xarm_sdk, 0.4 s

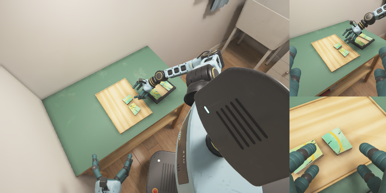R 369 -429 88, 68 23 -69, 32 -95 -1, 60, tips 19 -38 131, 19 38 131, -19 38 131, -19 -38 131. L 353 53 389, 17 -92 -34, -98 -17 0, 112, tips 19 66 131, 19 -66 131, -19 -66 131, -19 66 131. Base. Camera 212 131 1047, 9 -49 -87, -99 -17 -1
right.set_servo_cartesian([368.7, -428.8, 87.9, -179.4, -46.3, 18.1])
right.set_gripper_position(456)
right.move_thumb(18.6, -37.9, 131.2)
right.move_index(18.6, 38.2, 131.1)
right.move_middle(-18.6, 38.2, 130.9)
right.move_ring(-18.6, -37.7, 130.8)
left.set_servo_cartesian([352.6, 53.1, 388.7, -179.3, -69.9, -80.6])
left.set_gripper_position(850)
left.move_thumb(18.6, 66.1, 131.0)
left.move_index(18.6, -66.1, 131.0)
left.move_middle(-18.6, -66.1, 131.0)
left.move_ring(-18.6, 66.1, 131.0)
base.move(0.0, 0.0, 0.0)

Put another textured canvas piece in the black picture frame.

right.set_servo_cartesian([407.6, -411.3, 77.7, -179.4, -44.0, 37.9])
right.set_gripper_position(458)
right.move_thumb(18.6, -37.5, 131.2)
right.move_index(18.6, 38.0, 131.1)
right.move_middle(-18.6, 37.8, 130.9)
right.move_ring(-18.6, -37.5, 130.8)
left.set_servo_cartesian([353.2, 52.9, 388.5, -179.5, -70.0, -80.4])
left.move_index(18.6, -66.2, 131.0)
base.move(-0.1, 0.1, 0.0)
